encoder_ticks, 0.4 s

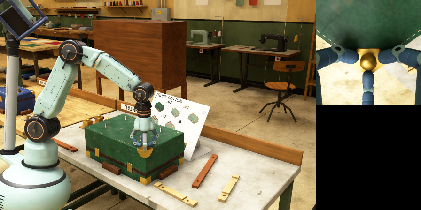R joints 62 14 104 11 57 8, 211 -398 174, -1 -1 -100, 25 -97 0, 31, tips 0 -24 132, 20 12 132, -20 11 133. Torso joints 160. Base. Camera -691 -1265 774, 72 63 -31, 66 -75 -1
2751,2206,3234,2171,2696,2143,31,0,-24,132,20,12,132,-20,11,133,160,0,0,2048

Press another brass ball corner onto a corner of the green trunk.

2749,2172,3207,2164,2755,2141,33,0,-25,132,21,12,132,-22,13,133,160,0,0,2048
